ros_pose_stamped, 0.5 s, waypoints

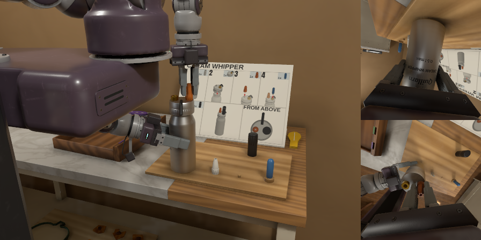R 397 -168 250, 0 0 -100, 52 -85 0, 20. L 390 -147 108, 47 -82 -34, 87 50 0, 76. Base. Camera -362 -435 447, 88 34 -33, 35 -94 -2
right_pose: {position: {x: 0.3970, y: -0.1680, z: 0.2500}, orientation: {x: 0.963, y: 0.271, z: 0.001, w: 0.001}}
right_gripper: {position: 0.0198}
left_pose: {position: {x: 0.3899, y: -0.1469, z: 0.1076}, orientation: {x: 0.410, y: 0.707, z: -0.290, w: 0.499}}
left_gripper: {position: 0.0756}
base: {forward: 0.0000, left: 0.0000, turn_left: 0.000}

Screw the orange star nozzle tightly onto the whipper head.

right_pose: {position: {x: 0.3969, y: -0.1673, z: 0.2492}, orientation: {x: 0.964, y: 0.265, z: 0.001, w: 0.001}}
right_gripper: {position: 0.0306}
left_pose: {position: {x: 0.3902, y: -0.1468, z: 0.1078}, orientation: {x: 0.406, y: 0.709, z: -0.288, w: 0.499}}
left_gripper: {position: 0.0656}
